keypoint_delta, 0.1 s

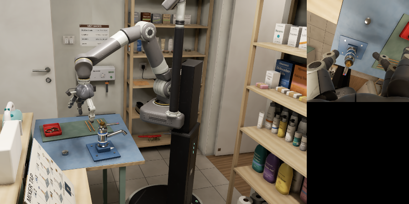R -340 597 1463, 0 100 2, -64 -1 77, 101, tips 0 -69 176, 30 125 157, 0 56 178, -30 123 159. Base. Camera 834, 2 33 94, 100 -5 0

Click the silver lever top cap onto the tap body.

R480503496512500545484501453t500509500i500501500m500488500r500502498 B500500500
